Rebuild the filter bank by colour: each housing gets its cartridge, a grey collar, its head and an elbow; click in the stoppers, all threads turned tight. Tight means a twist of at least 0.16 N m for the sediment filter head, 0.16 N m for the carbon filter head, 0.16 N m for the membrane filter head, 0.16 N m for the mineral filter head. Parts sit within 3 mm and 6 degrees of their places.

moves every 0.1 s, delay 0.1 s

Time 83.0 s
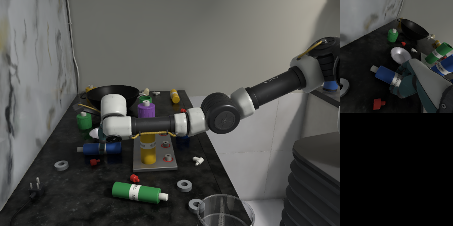C522 R443623465476597498488499599020t515527625i515581626m506544574r490540566l479539560e539579439

Rt500508498i500489499m500500498r500500498l500500498
Rt501516495i501482497m500500497r500500497l501500497
Rt502520493i502480496m500500497
Ri502481497m500500497r500500497l501501497
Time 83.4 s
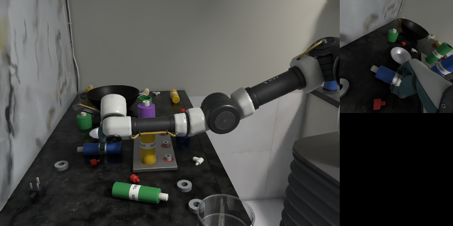C522 R443623465476597498488499599017t515529624i515578625m506544572r490540564l479539558e539579439

Rt502521493i502480496m500500497r500500497
Rm500500497l500500498
Rm500500497r500500497l500500498
hold
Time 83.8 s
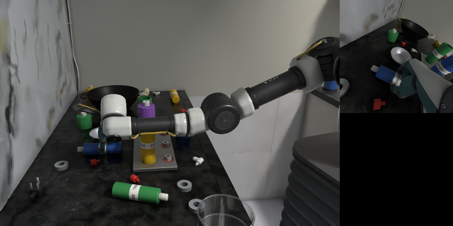C522 R443623465476597498488499599016t515530624i515578625m506544568r490540561l479540555e539579439

Ri503479496m500500497r500501497l500501498
hold
Rm500500497r499501498l500501498
R503497499
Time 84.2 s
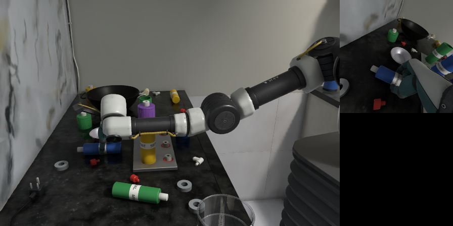C522 R443623465476597498488499599016t515530624i516578625m506544565r491541558l479541552e539579439

hold
Rm500501499r500501499l500501499
hold
hold
R502490500
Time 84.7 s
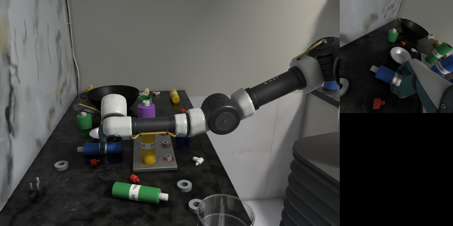C522 R443623465476597498488499599017t515530624i516578625m506545563r490542556l478542551e539579439

R502481500500499500500
R503468500499498499500
R504460500498495498500
R507452501495489495500
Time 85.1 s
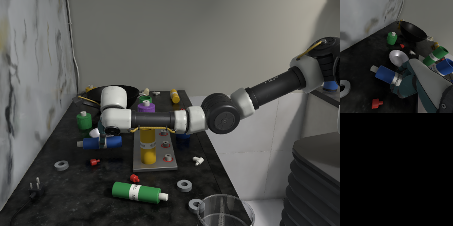C522 R443615465477597497487500599017t515530624i516578625m506545563r490542556l478542551e539579440

R511451501493483491500
R513448502491480489500
R513450501491479488500
R512454501492481489500
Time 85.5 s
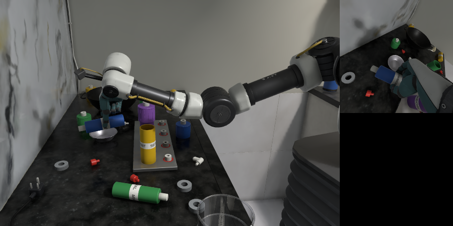C522 R447596465491598483465513593017t515530624i516578625m506545563r490542556l478542551e537576444

R510460500493483491500
R508469500494487493500
R506478500496491495500
R504488499
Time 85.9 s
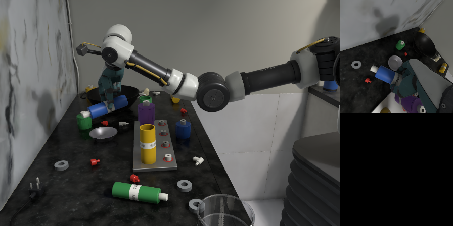C522 R451583465508596474449526582017t515530624i516578625m506545563r490542556l478542551e533566448

hold
hold
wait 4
R502499499
hold
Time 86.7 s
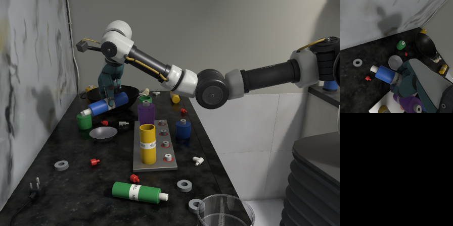C522 R452581465509596474447527581017t515530624i516578625m506545563r490542556l478542551e532563448

hold
hold
hold
B499497498
B496491496
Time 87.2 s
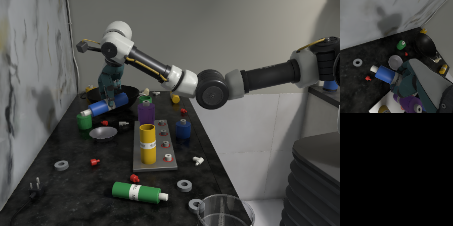C522 R452581465509596474447527581017t515530624i516578625m506545563r490542556l478542551e533564448

B494484492
B491477489
B489471486
Rt503520494r500501500 B486466484
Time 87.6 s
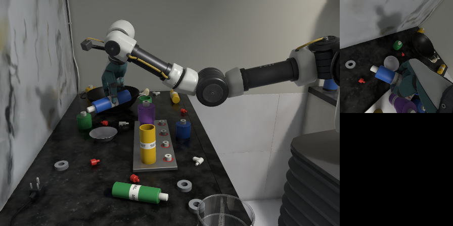C522 R453581475509596474449527582017t515530624i516578625m506545563r490542556l478542551e534564457

R502497500 B485463482
B484459480
B483457479
B482455478
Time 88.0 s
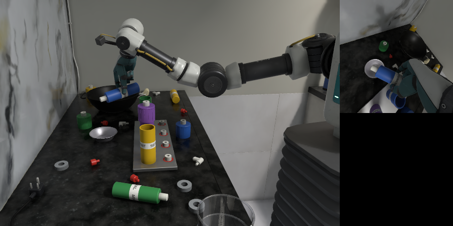C522 R458581501507596473453527584017t516530624i516578625m506545563r490543556l478542551e537564479

B481455478
B482456478
B483459479
B484461481
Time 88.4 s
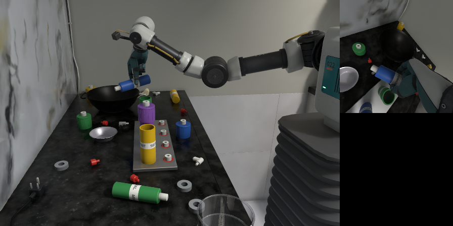C522 R466581533506596472459527587017t516530624i516578625m506545563r490543556l478542551e543564505

B486465483
B488470485
B490475487
B493481491
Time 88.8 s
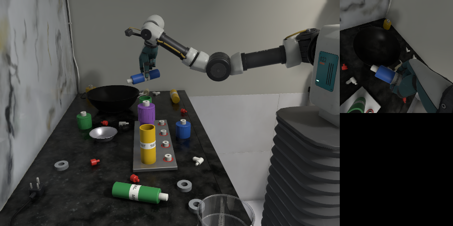C522 R473581558504596472463527589017t516530624i516578625m506545563r490543556l478542551e550564525

B496487494
hold
hold
hold
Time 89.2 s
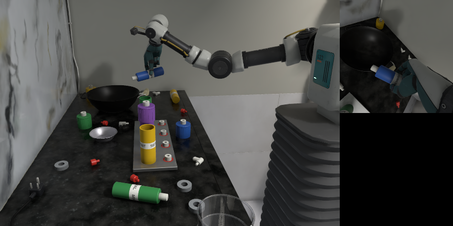C522 R477581567504596472465527590017t516530624i516578625m506545563r490543556l478542551e552563533

hold
hold
hold
hold
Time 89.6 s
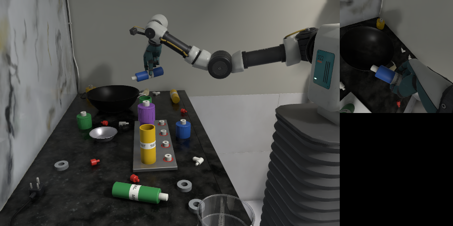C522 R476581566504596472465527590017t516530624i516578625m506545563r490543556l478542551e552564533

hold
hold
hold
hold
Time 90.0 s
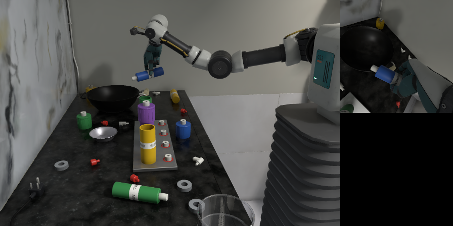C522 R476581566504596472465527590017t516530624i516578625m506545563r490543556l478542551e552564533

R504500498500495501500
R506504496499490502500
R509508494499483503500
R511511493498478504500
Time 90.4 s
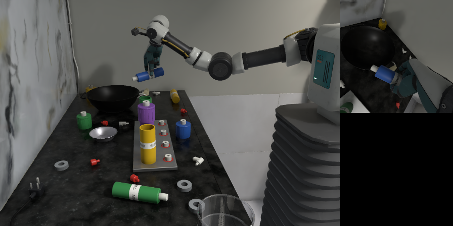C522 R477582566504596472459527587017t516530624i516578625m506545563r490543556l478542551e553567534

R513513492498473505500t501519494
R513514491498471505500
R513514490498471505500
R513514490497471505500
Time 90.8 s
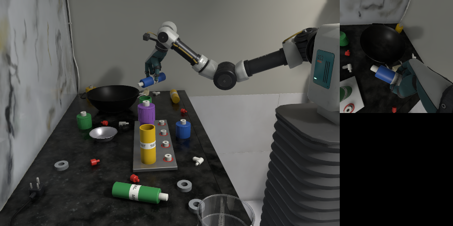C522 R482588563508596472431526567017t516530624i516578625m506545563r490543556l478542551e560578541

R513514491497471505500
R514515491497471505500
R513515490498471506500
R513515490498470506500
